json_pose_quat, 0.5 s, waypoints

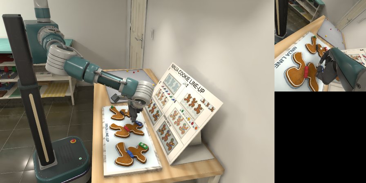R 288 -610 53, 0 1 -100, 34 94 1, 3, tips 18 33 107, 19 57 108, 6 45 65, -10 42 58, -22 41 52. Base. Camera -67 -1187 554, 48 74 -46, 85 -52 5
{"arm": {"position": [0.288, -0.610, 0.053], "rotation": [0.000, 0.174, 0.985, 0.006], "gripper": 0.003, "thumb": [0.018, 0.033, 0.107], "index": [0.019, 0.057, 0.108], "middle": [0.006, 0.045, 0.065], "ring": [-0.010, 0.042, 0.058], "little": [-0.022, 0.041, 0.052]}, "base": [0.000, 0.000, 0.000]}

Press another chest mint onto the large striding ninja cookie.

{"arm": {"position": [0.280, -0.632, 0.022], "rotation": [0.000, 0.182, 0.983, 0.003], "gripper": 0.000, "thumb": [0.017, 0.036, 0.104], "index": [0.019, 0.054, 0.106], "middle": [0.006, 0.044, 0.065], "ring": [-0.010, 0.041, 0.058], "little": [-0.021, 0.041, 0.052]}}
